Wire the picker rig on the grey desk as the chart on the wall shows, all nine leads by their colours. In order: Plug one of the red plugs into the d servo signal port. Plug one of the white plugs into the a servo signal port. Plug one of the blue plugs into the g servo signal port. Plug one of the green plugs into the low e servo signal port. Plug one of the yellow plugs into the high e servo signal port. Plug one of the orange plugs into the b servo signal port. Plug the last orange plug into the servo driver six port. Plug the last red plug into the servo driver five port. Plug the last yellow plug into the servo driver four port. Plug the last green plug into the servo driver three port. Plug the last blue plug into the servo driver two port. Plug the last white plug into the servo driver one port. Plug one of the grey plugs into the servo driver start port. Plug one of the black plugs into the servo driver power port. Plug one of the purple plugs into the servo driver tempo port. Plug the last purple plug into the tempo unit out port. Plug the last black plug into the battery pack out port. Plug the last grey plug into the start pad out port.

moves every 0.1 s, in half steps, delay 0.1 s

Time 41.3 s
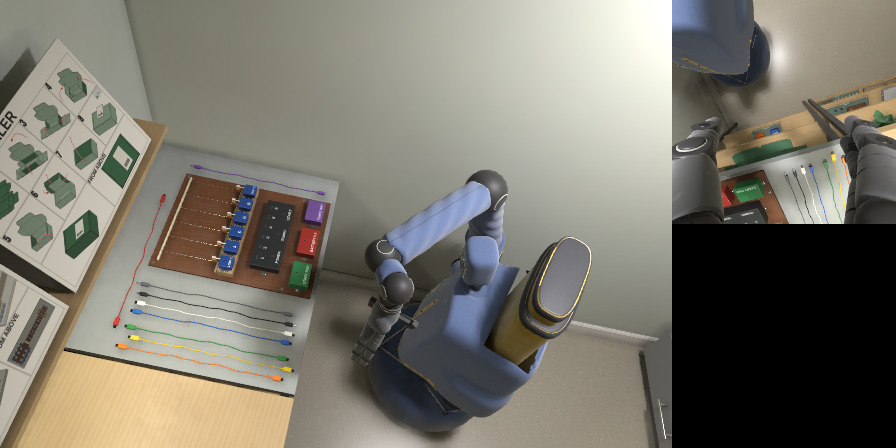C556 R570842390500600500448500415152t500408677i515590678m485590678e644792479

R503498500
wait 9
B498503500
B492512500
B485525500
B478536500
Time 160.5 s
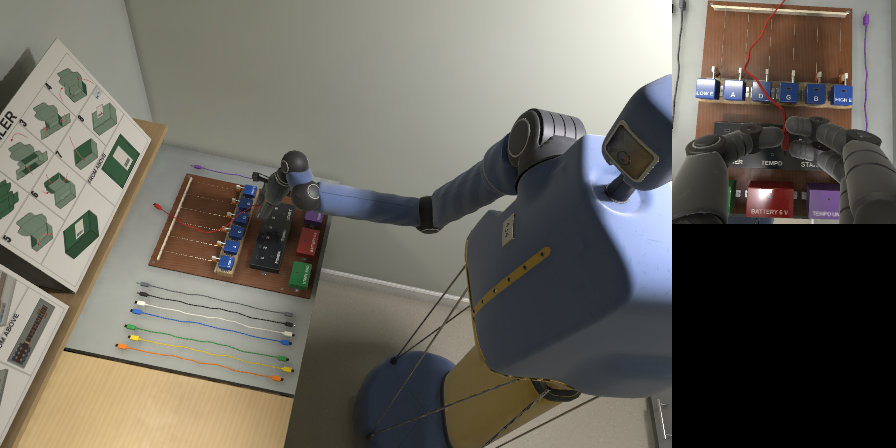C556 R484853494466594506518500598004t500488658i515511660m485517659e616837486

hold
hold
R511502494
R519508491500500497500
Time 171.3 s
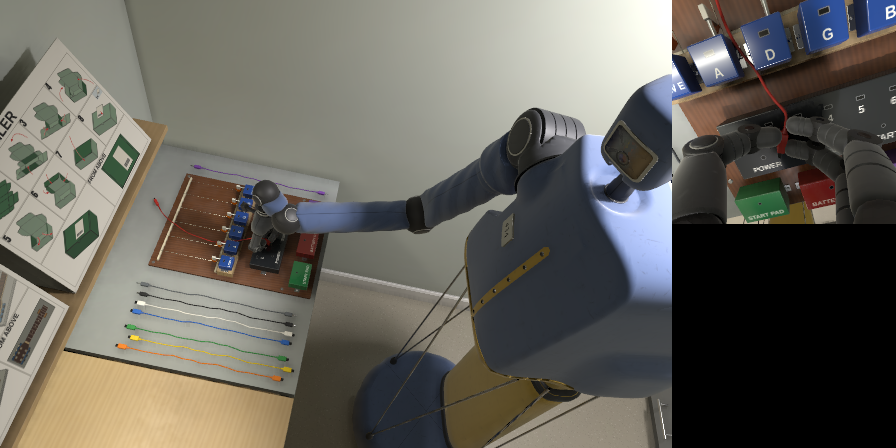C556 R487875477500600500551500586003t500486658i515512660m485511660e607836485

hold
hold
hold
R501496501
R503496503 B500501500
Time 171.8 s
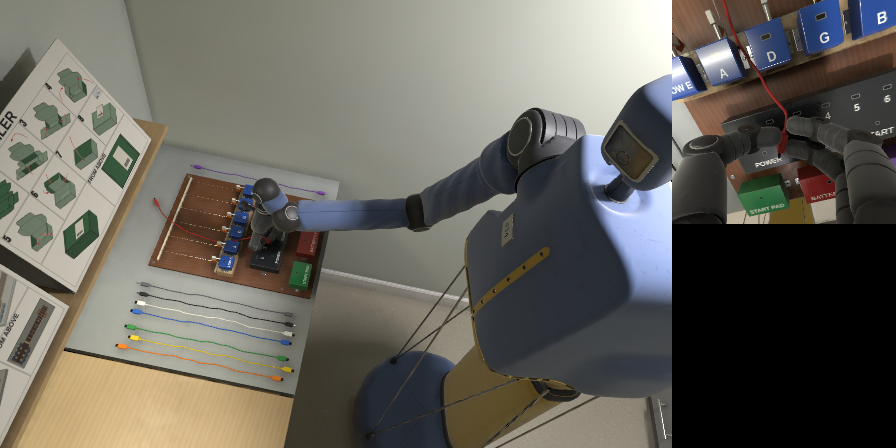C556 R487874478500600500551500586003t500486658i515512660m485511660e607835486

R504496504 B501501501
R506496505500502500500 B501502501
R506498505 B501502502
R507498507 B501503502
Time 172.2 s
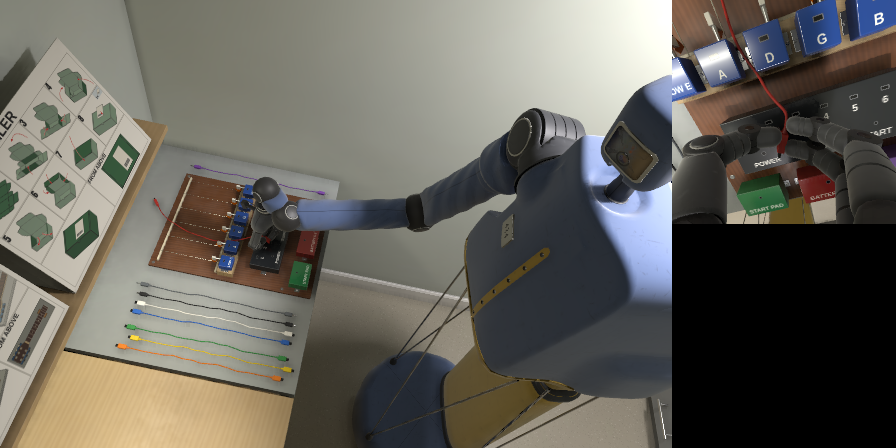C556 R487874478500600500551500586003t500486658i515512660m485511660e607835485

R507496510 B502504502
R509496514 B502504502
R510498512 B502504503
R511498515501502501500 B502505503
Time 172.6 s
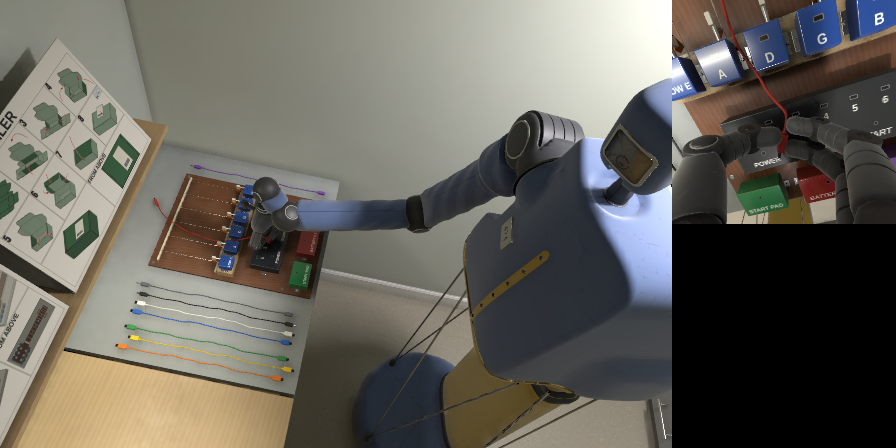C556 R487874478500600500551500586003t500486658i515512660m485511660e607836484

R511496518 B503506503
R512496519500502500500 B503506504
R514496521500502500500 B503506504
R515498522500502500500 B503507505
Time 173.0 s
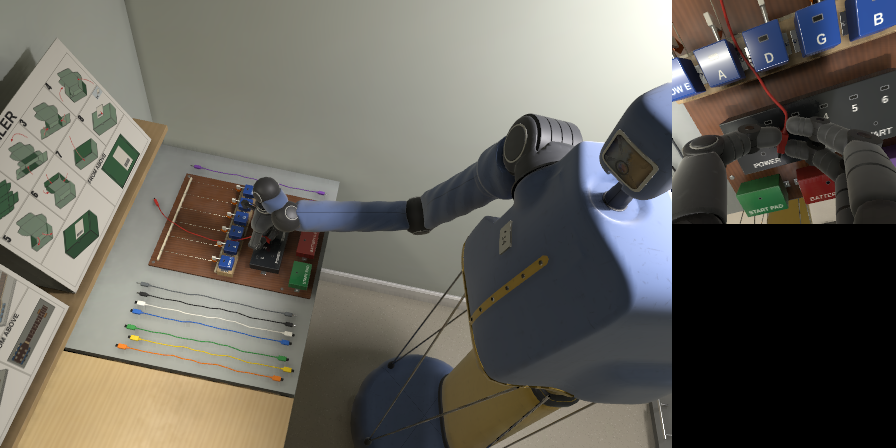C556 R487874478500600500551500586003t500486658i515512660m485511660e607836483

R517498523 B504508505
R517496523500502500500 B504508505
R515496528 B504508505
R518496530501502499500 B504509506
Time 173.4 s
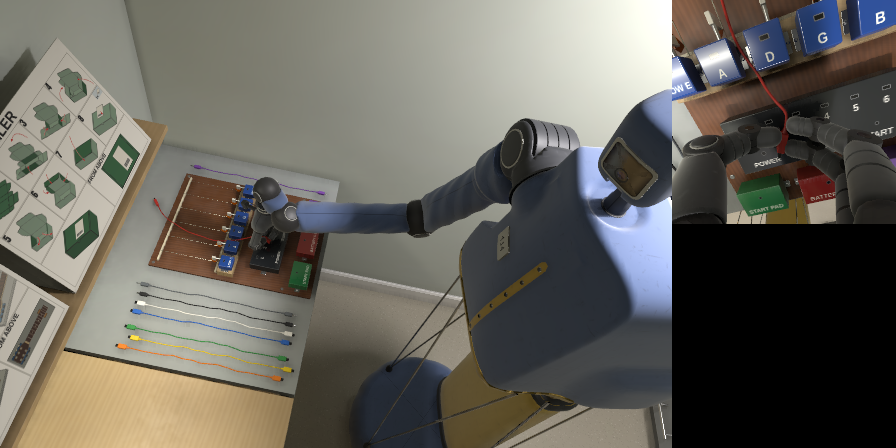C556 R487874478500600499551501586003t500486658i515512660m485511660e607836480

R520498532501504499500 B505509506
R520498532 B505509506
R520498535501502501500 B505510506
R521496536501502501500 B505511506
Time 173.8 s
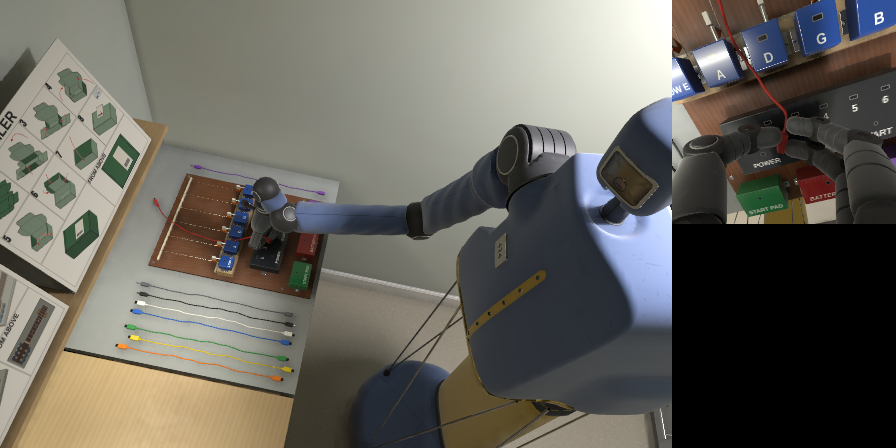C556 R487874478500600500551500586003t500486658i515512660m485511660e607836478

R523496534500504500500 B505511507
R523496537 B505511507
R524498539501502499500 B506512508
R524496541501504499500 B506512508
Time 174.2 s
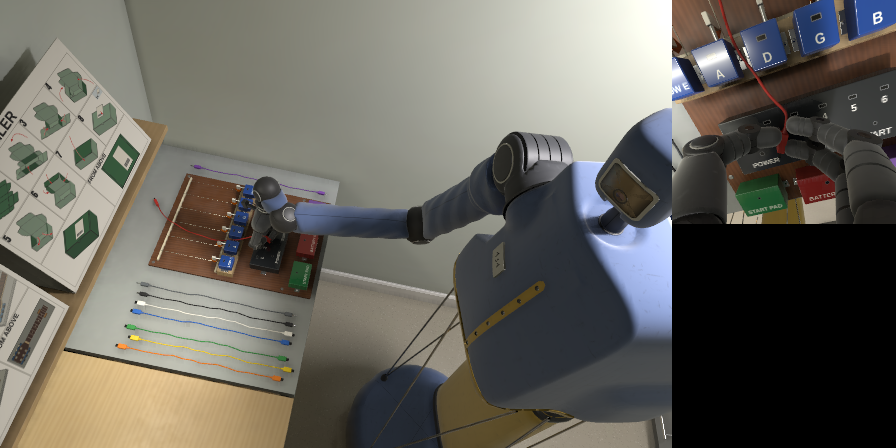C556 R488874478500600500551500586003t500486658i515512660m485511660e607836474

R523496540 B506512508
R524496544501504501500 B506513508
R527498544 B506514508
R527496544500504500500 B506514508
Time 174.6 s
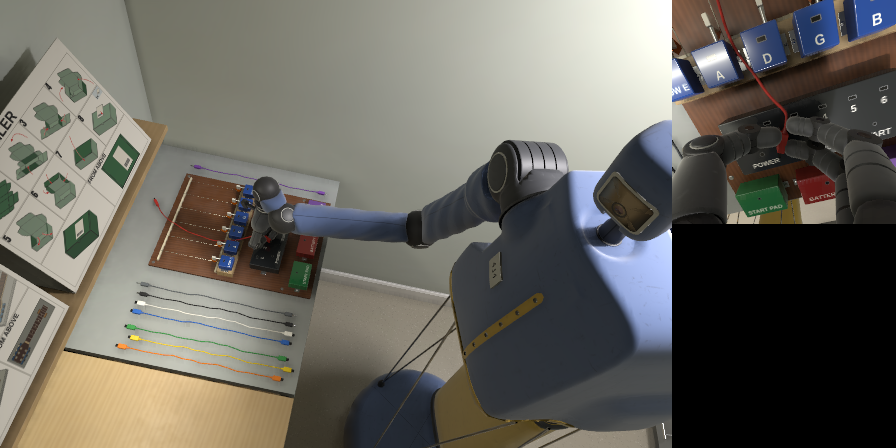C556 R487874479500600500551500586003t500486658i515512660m485511660e607836469

R527496544 B507513509
R527498547501504499500 B507514509
R527498550503504500500 B507514509
R527496550501504501500 B507515509
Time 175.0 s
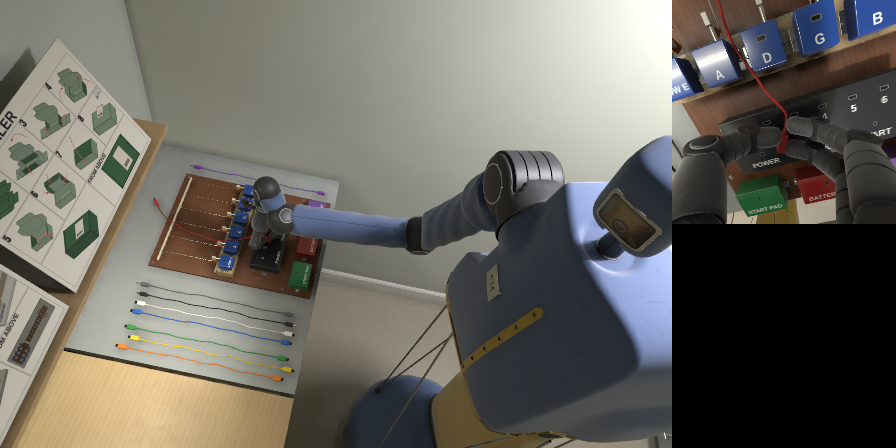C556 R487874478500600500551500586003t500486658i515512660m485511660e606836465

R530496550500504500500e517504494 B507515509
R530498550501504499500 B507515509
R529496551503504500500 B507515510
R530496553 B507515510
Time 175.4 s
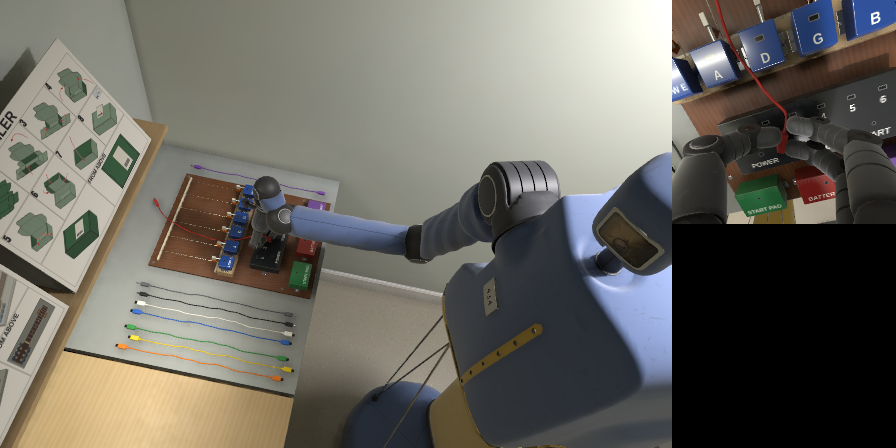C556 R487874479500600500551500586003t500486658i515512660m485511660e605836456

R530498553500504500500 B508516510
R532498554500504500500 B508516510
R530496553501504499500 B507516510
R532496554501504499500 B507516510
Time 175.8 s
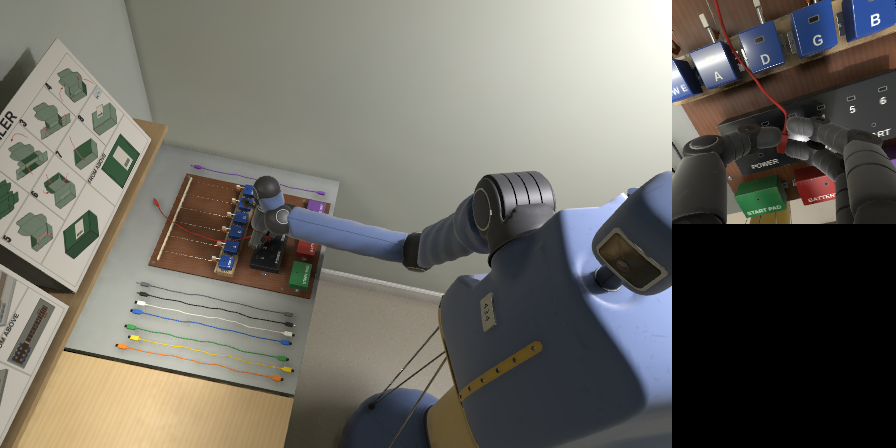C556 R487874479500600500551500586003t500486658i515512660m485511660e603836449

R533496555503506500500 B508516510
R532498554 B508516510
R532498554500504500500 B508516510
R532496554500504500500 B508516510
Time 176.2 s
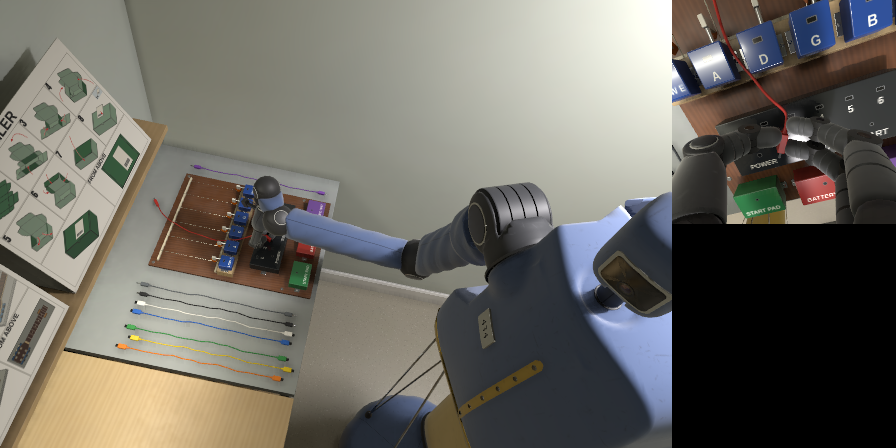C556 R488874479500600500551500586003t500486658i515512660m485511660e601836441

R532496554501504499500 B508517510
R532496554501504499500 B508517510
R533496555501504501500 B508516510
R533498555501504501500 B507516511
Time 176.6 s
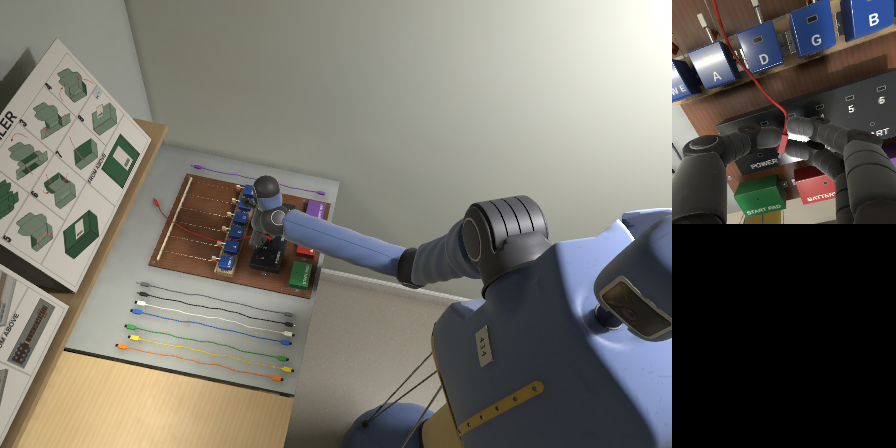C556 R488874479500600500551501586003t500486658i515512660m485511660e599836434

R533498555501504499500e503496511 B507516511
R533496555501504499500t500504498i500497498e502494515 B508516510
R531496555503504500500t500503499i500498499e500496511 B508516510
R529496554501506501500e499498507 B508517510
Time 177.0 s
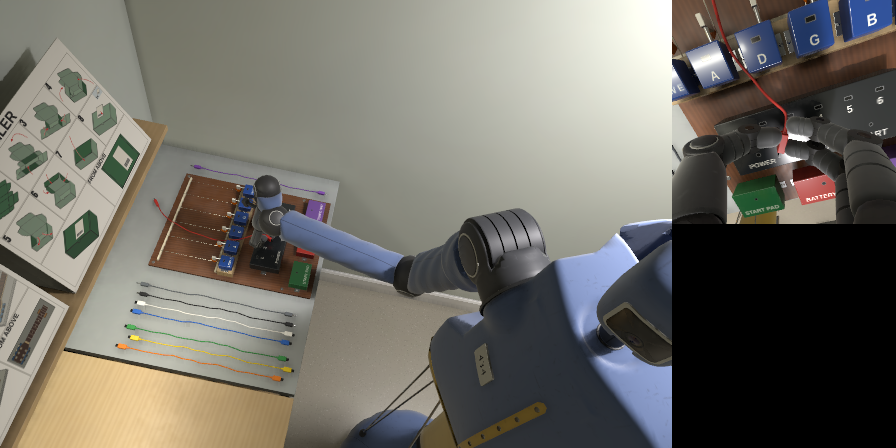C556 R488874480500600500551500586003t500486658i515512659m485511660e596835427

R532496554 B508516510
R533496552501504499500 B507516510
R532496554501504499500 B507516510
R532496554501504499500 B508516510
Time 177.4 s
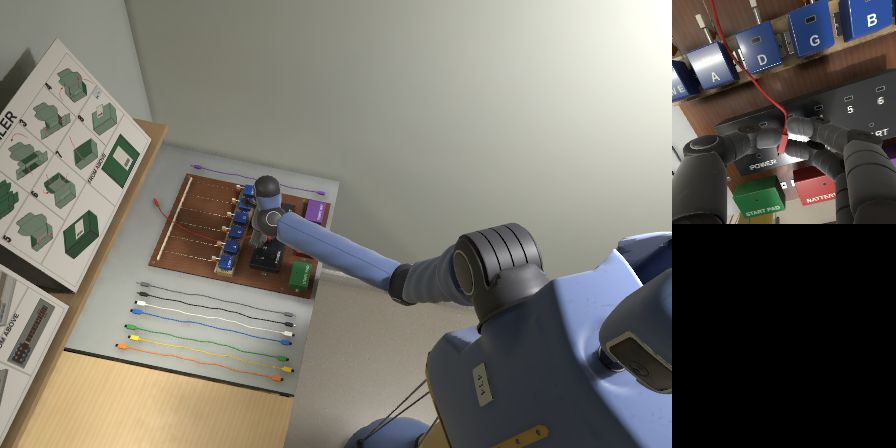C556 R488874480500600500552500586003t500486658i515512660m485511660e592834420

R530496553500504500500 B508515510
R529496551500504500500 B507515509
R530496550503504500500 B507515509
R530496550503504500500 B507515510
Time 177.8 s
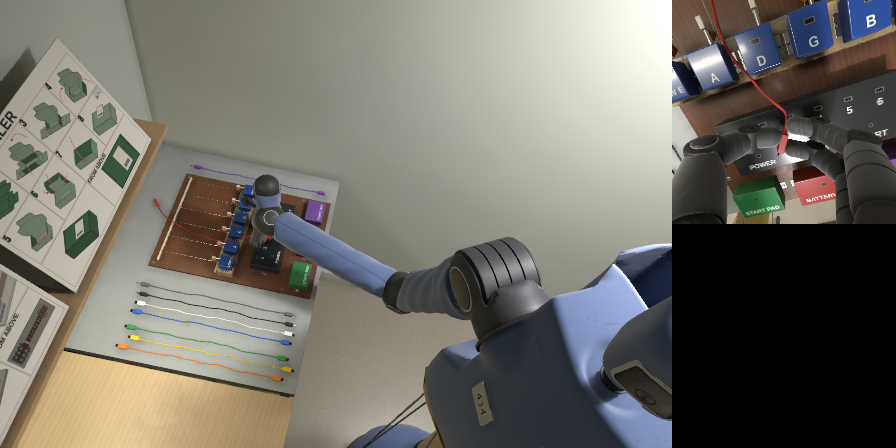C556 R488874480500600500552500586003t500486658i515512660m485511660e588834413

R529496548 B507515509
R529496548500504500500 B507514509
R529496546 B507514509
R526498546503504500500 B506514509
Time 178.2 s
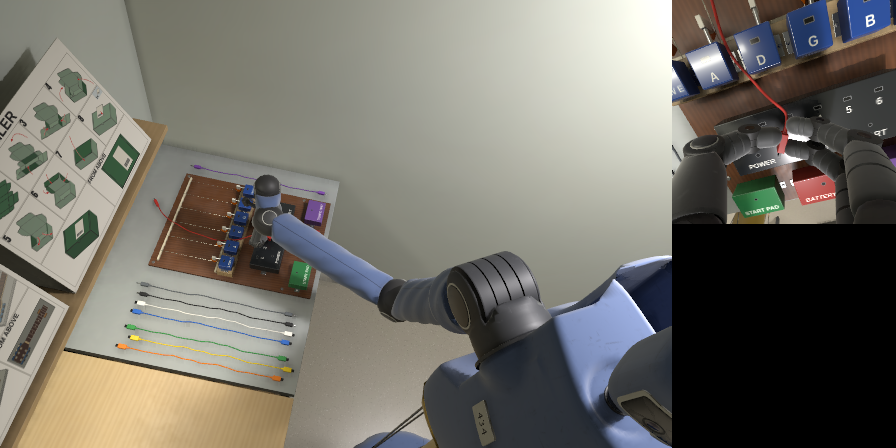C556 R487874480500600499551501586003t500486658i515512660m485511660e584833407

R526496546503504500500 B506513508
R527496544 B506513508
R526496543500504500500 B506513508
R526496540 B506513508
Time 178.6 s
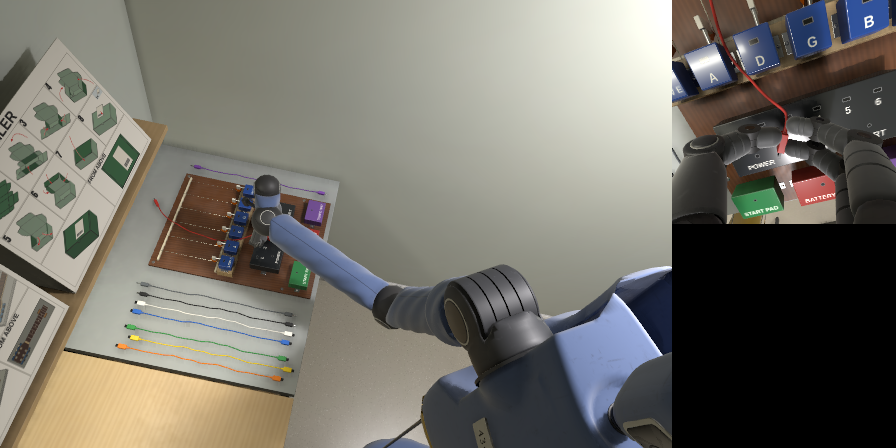C556 R488874480500600500552501586003t500486658i515512660m485511660e580832401

R526496540501504499500 B506512508
R524496539 B506511507
R521496539501502501500 B506511507
R523498537501502501500 B505511507
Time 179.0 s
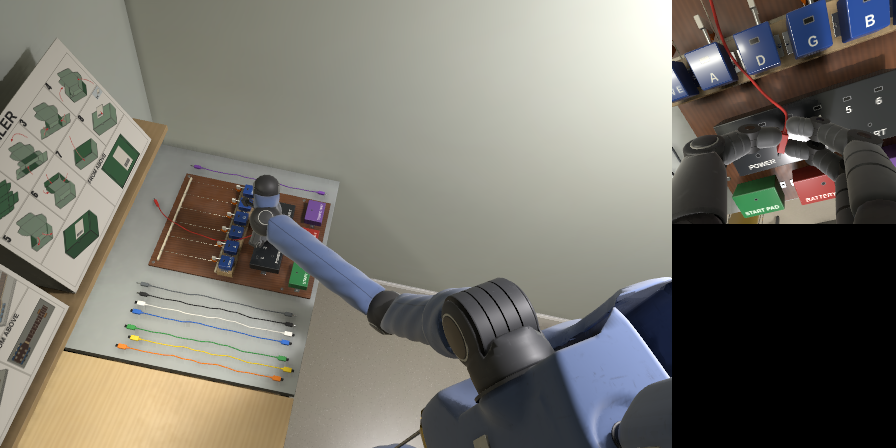C556 R487874480500600500551500586003t500486658i515512660m485511660e576831397

R523496534501504499500 B505511507
R523494534 B505510506
R520496532500502500500 B505510506
R518498530501502501500 B504509506
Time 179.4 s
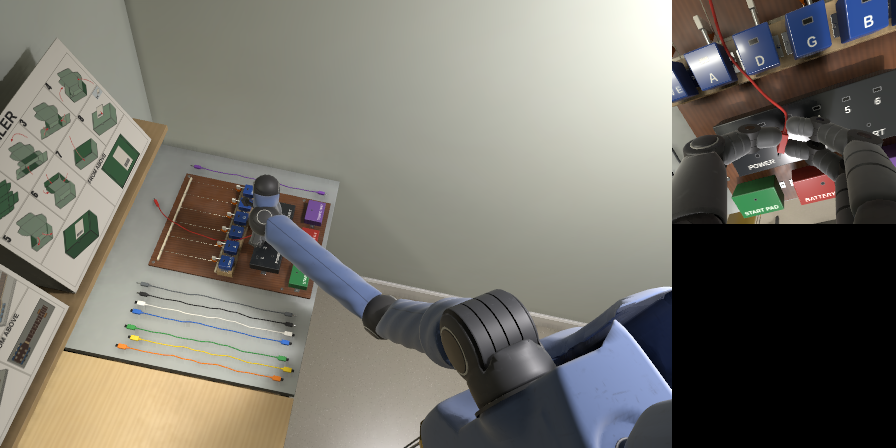C556 R488874480500600500552500586003t500486658i515512660m485511660e573830393

R517496529501502501500 B504509506
R520496529 B504508505
R518496525501502499500 B504508505
R515496525 B504508505
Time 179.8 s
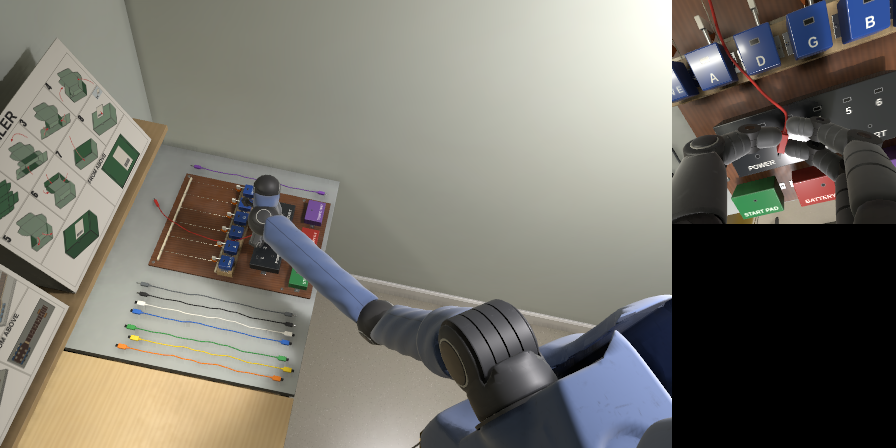C556 R487874480500600500551500586003t500486658i515512660m485511660e570829389

R514496524500502500500 B503507504
R514496521 B503506504
R515496519501502501500e488492510 B503506504
R513496518 B503506503
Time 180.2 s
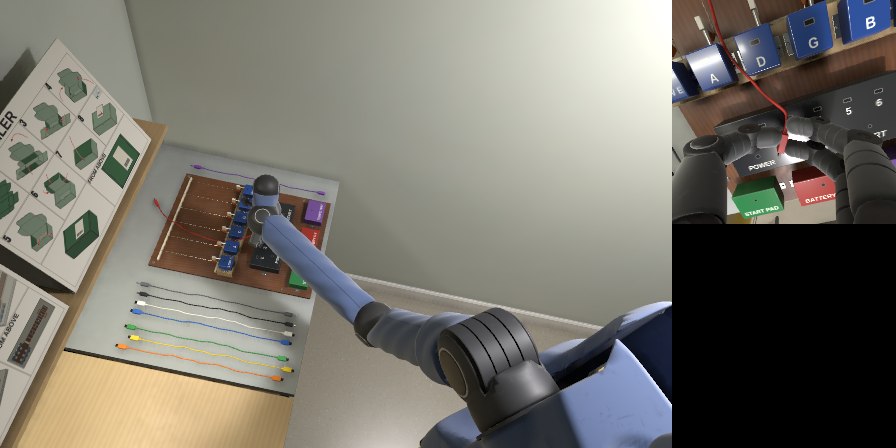C556 R487874480500600500551500586003t500486658i515512660m485511660e567828387

R513496515500502500500 B502505503
R510496512 B502504503
R509496514 B502504503
R508496512 B502503502
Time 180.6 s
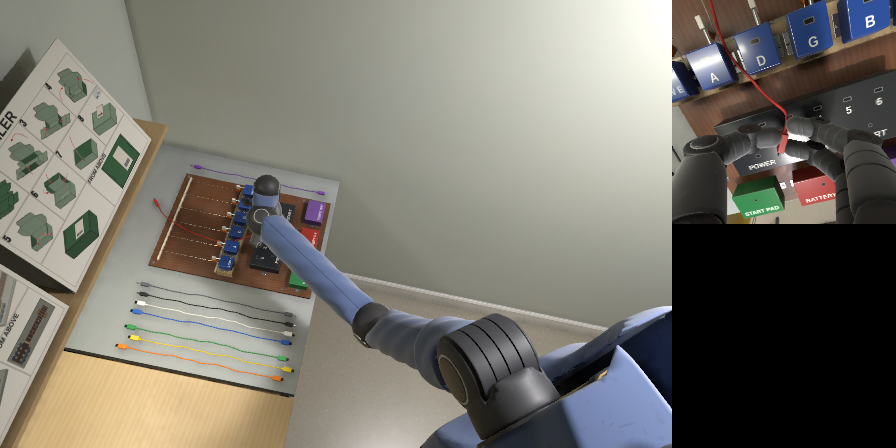C556 R487874480500600500551500586003t500486658i515512660m485511660e566827386

R506496508 B501503501
R507496507500502500500 B501502501
R507496504 B501502501
R504496504
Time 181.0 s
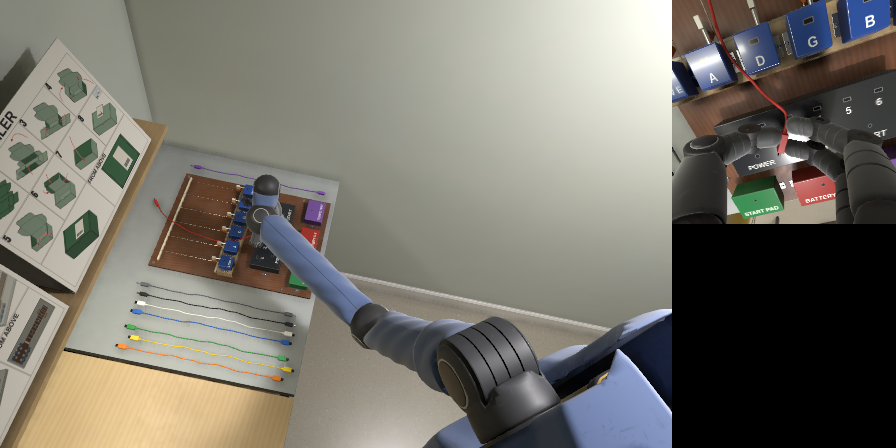C556 R488874480500600499552501586003t500486658i515512660m485511660e565827385

hold
R503496500
hold
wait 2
R501486496509504505500
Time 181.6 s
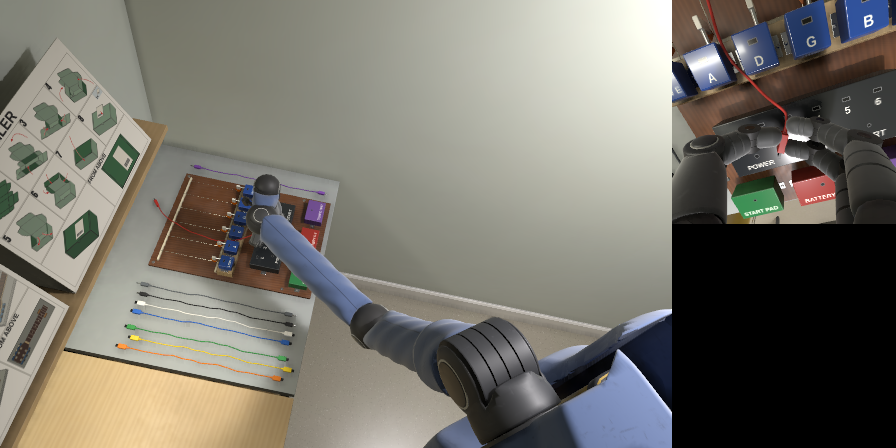C556 R488874480500600499552501586003t500486658i515512660m485511660e565827385

R498478496519508509500
R495470493529514513500
R494466492535520516500
R490464491539524520500t500504498i500497499m500496498
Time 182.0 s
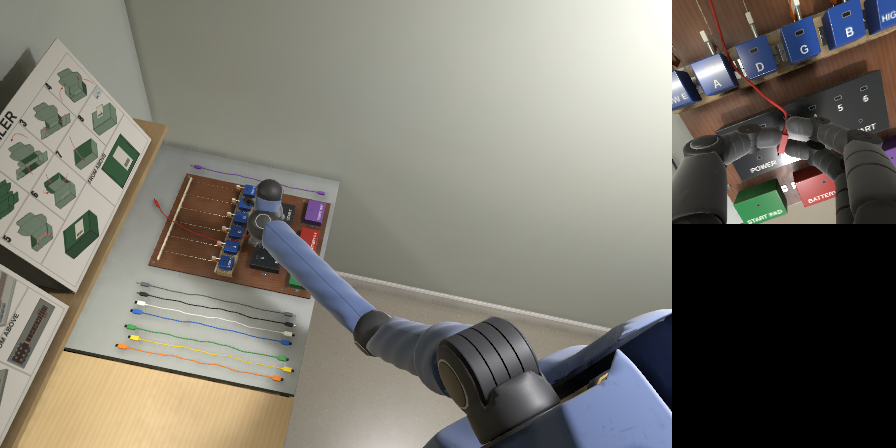C556 R487870480493599515558492581003t500486658i515512660m485511660e569832377

R487464491542528520500
R483466489542530520500i500496499
R480468492540532518500
R476470491540532518500m500495498
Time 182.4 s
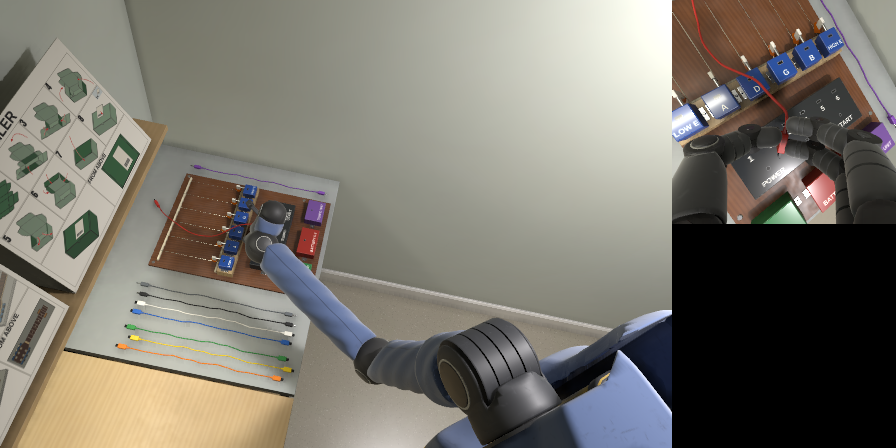C556 R483862479485588544575481563002t500486658i515511660m485511660e564838356

R473472491542532520500
R467476491542534520500e452508393
R463480493542534520500e467504421
R459486497542532520500
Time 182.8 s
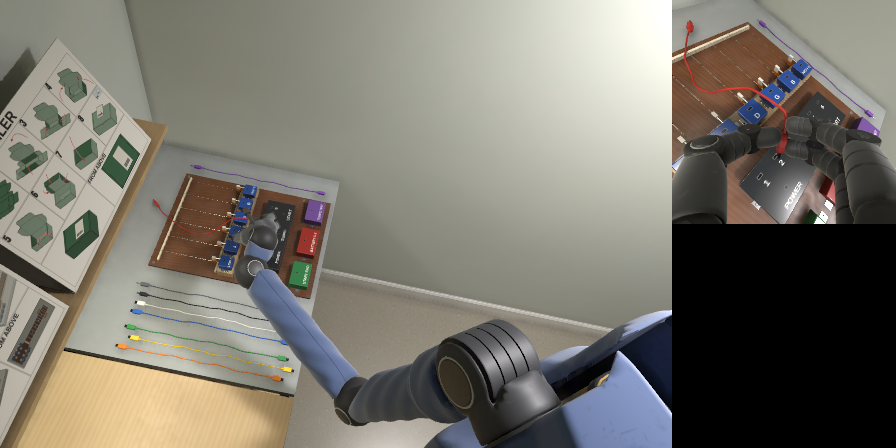C556 R478858479487573567589479541002t500486658i515511660m485511660e555840338

R455494499543532521500
R452502505545532519500
R451512506543530515500
R458522513540528510500
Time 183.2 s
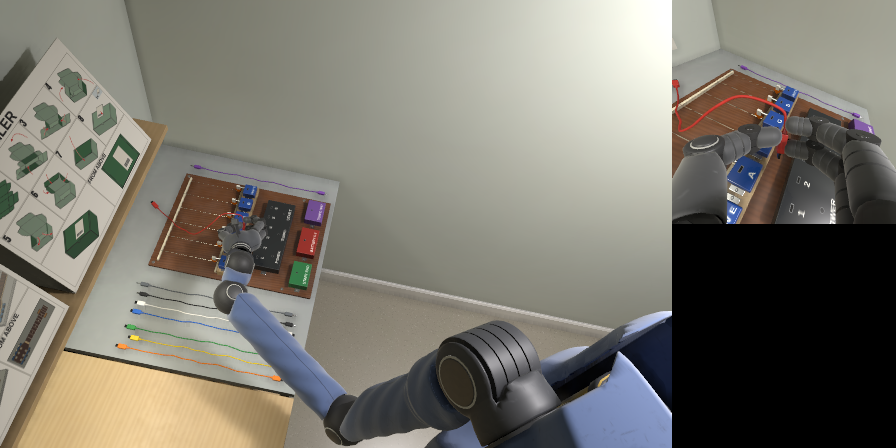C556 R469856480497549587598484512002t500486659i515511660m485511660e548840328

R465528520537524507500
R478528521530518503500
R488526519523514499500
R496516513514510499500
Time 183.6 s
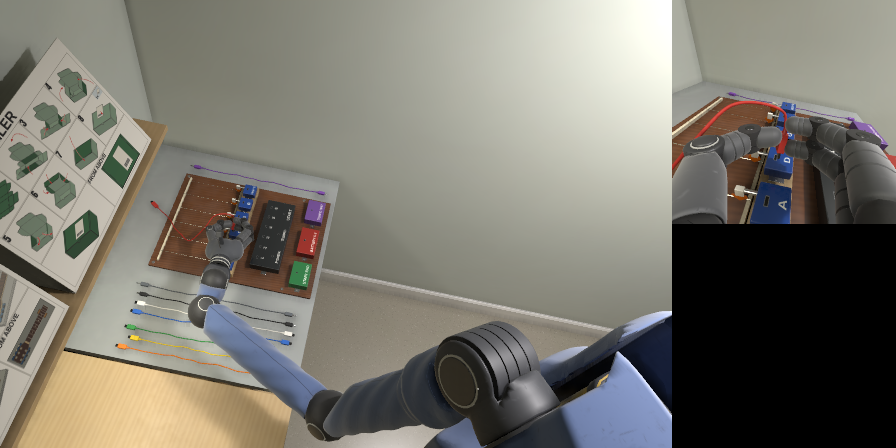C556 R462861484511526596599489491002t500486658i515511660m485511660e537835331

R500510508508506500500i500498499m500497499
R503502503503502500500
hold
hold
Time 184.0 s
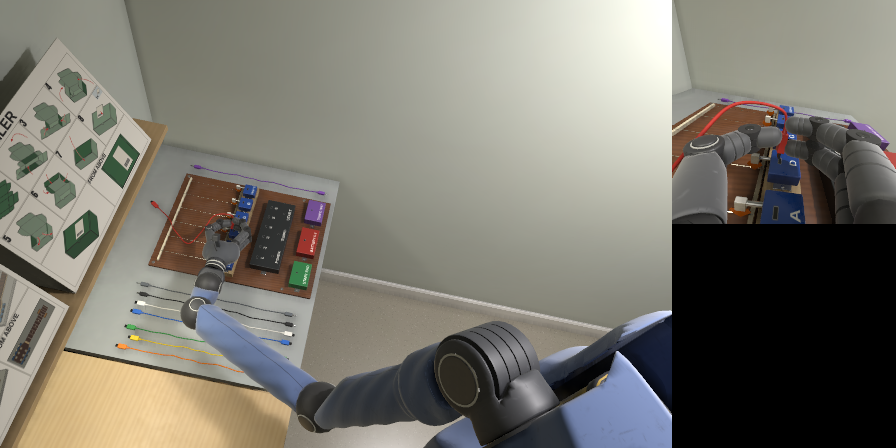C556 R461864486516519597598489486002t500486659i515511660m485511660e532833334

hold
R504500501500506497500
R506504505498510493500
R506504505498512493500
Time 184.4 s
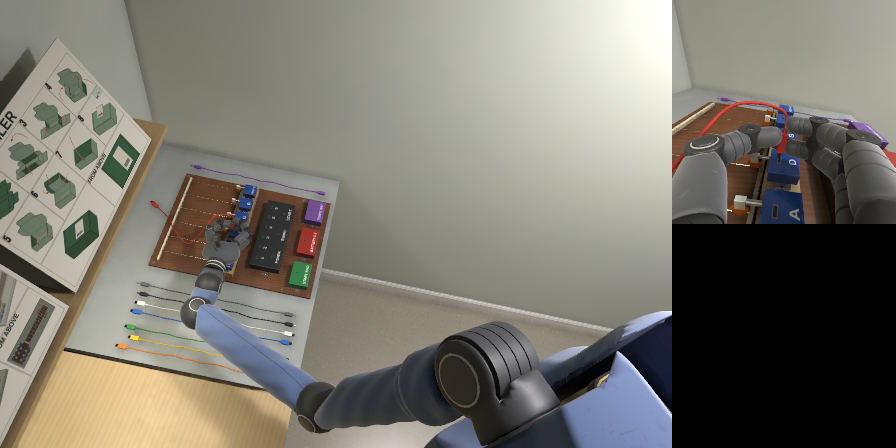C556 R462864486519519596598488483002t500486659i515511660m485511660e529831335

R509504505498514493500
R507502504498514493500i500497498m500496498
R506502503498512493500
R506500500498508496500t500505498
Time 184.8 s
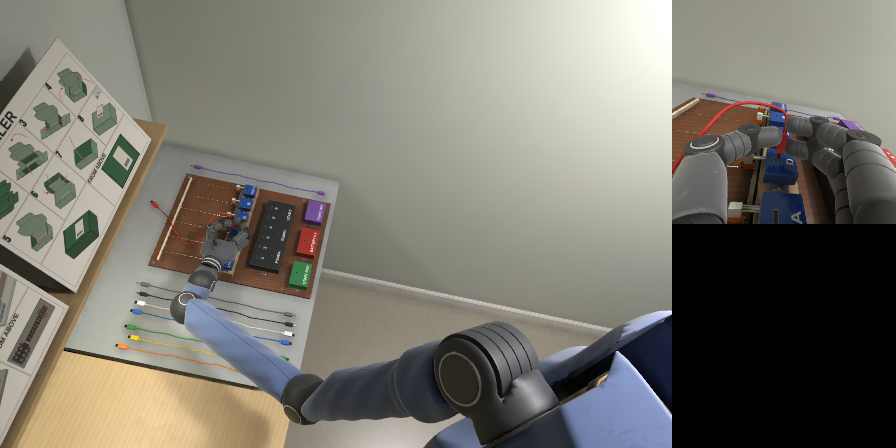C556 R463866488529518594595482474002t500486659i515511660m485511660e521827339

R504498498
hold
Ri500496498m500495498
hold
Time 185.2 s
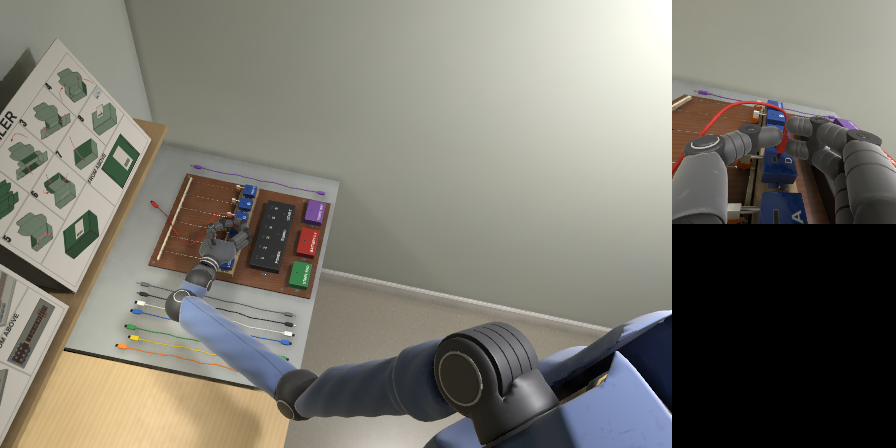C556 R463867488531518593594481472002t500486659i515511660m485511660e519826339

hold
R503498500
R503500500
R503502500
R501502499
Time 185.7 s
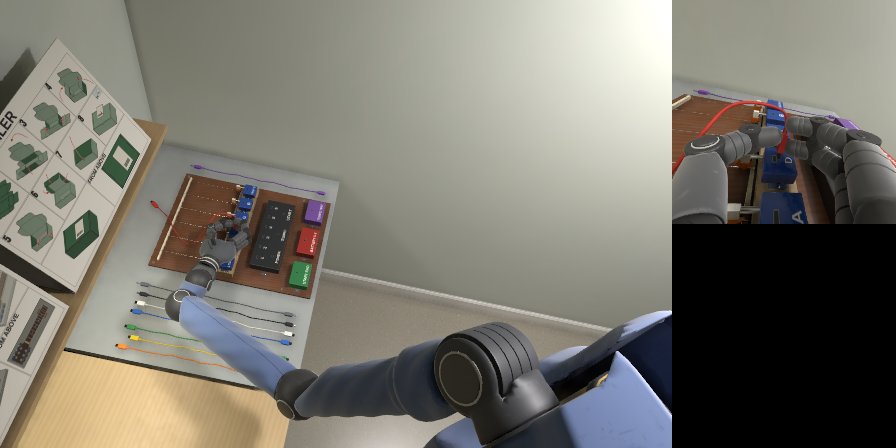C556 R463867488531519593594481472002t500486659i515511660m485511660e519826340

R501502499
R504500498
R504500498
R503502500
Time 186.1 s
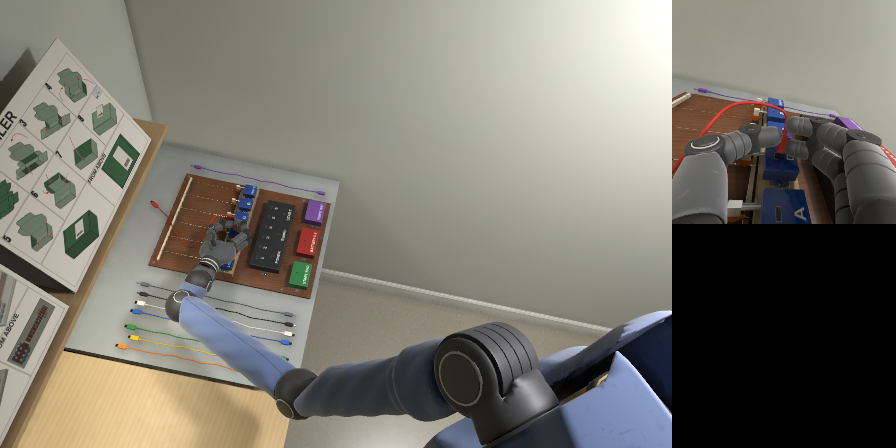C556 R463868488531519593594481472002t500486659i515511660m485511660e519826340

R503496500t500505497
hold
hold
hold
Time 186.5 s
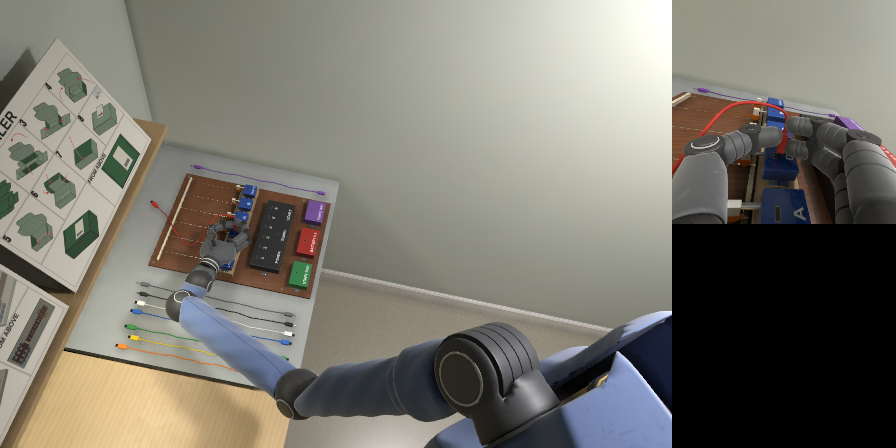C556 R463869488531519593594481472002t500486659i515511660m485511660e519826340

hold
hold
Rm500496498
hold
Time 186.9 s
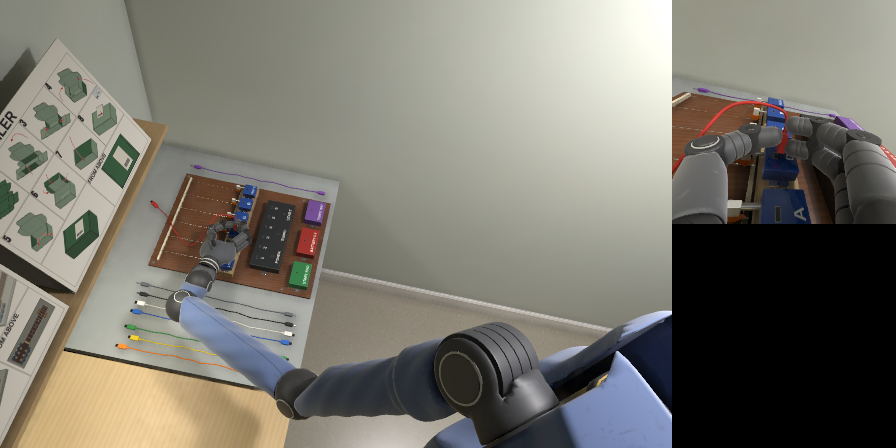C556 R463869488531519593594481472002t500486659i515511660m485511660e519826340

hold
hold
R501496501m500495497
R500496503t500506496i500495497m500494497
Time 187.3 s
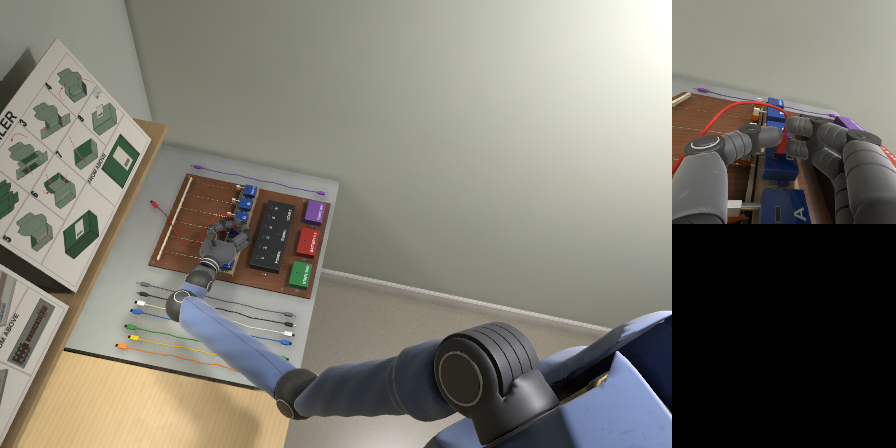C556 R463869488531519593594481472002t500486659i515511660m485511660e519826340

R500496503
R500496500
R499496499
R499496499
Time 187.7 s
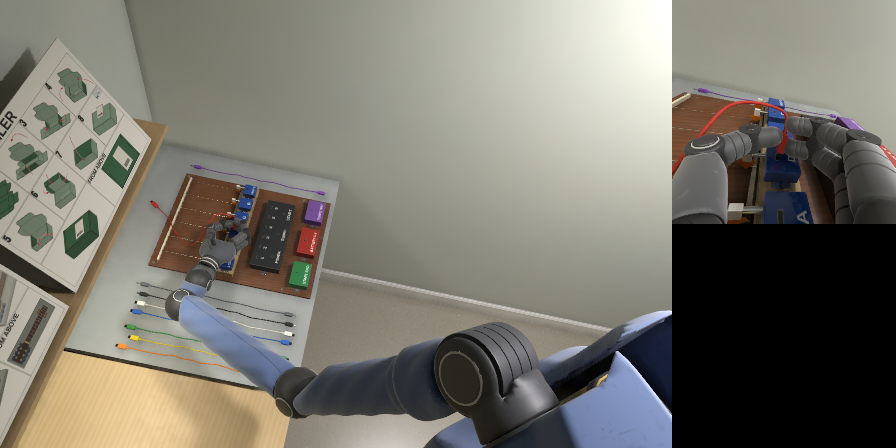C556 R463869488531519593594481472002t500487659i515511660m485510660e518825340

R500496500t500505497i500496498m500495498
R500498500
R501498501
R503498503
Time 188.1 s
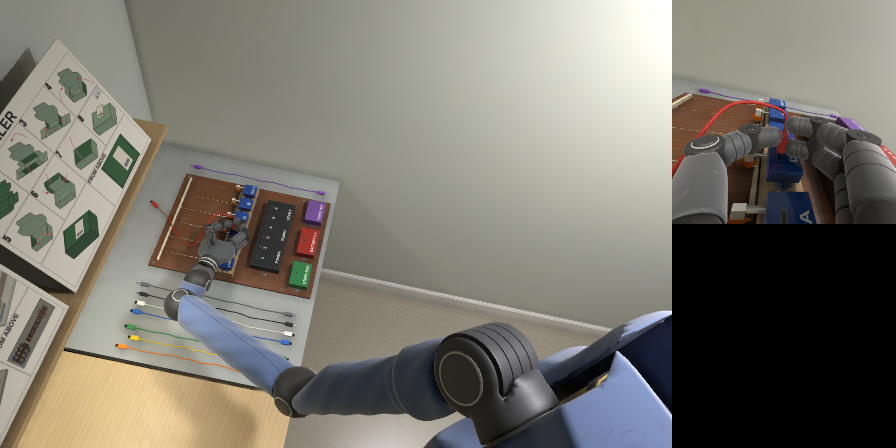C556 R462869489531519593594481472002t500487659i515511660m485511660e518825341

R503498503t500506497i500495498m500494497
R504498504t500507496i500494497
Rm500493497
hold
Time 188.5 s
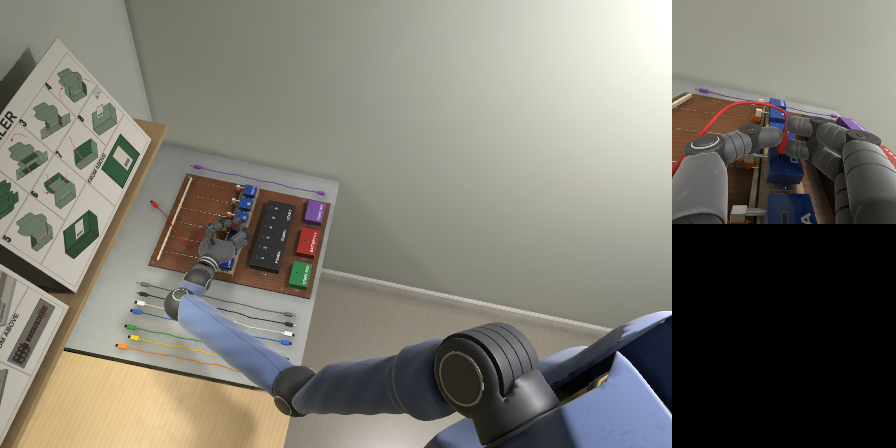C556 R462869489531519593594481472001t500487659i515510660m485511660e518825341

R503498497
R501500496
R501500496
R501500496
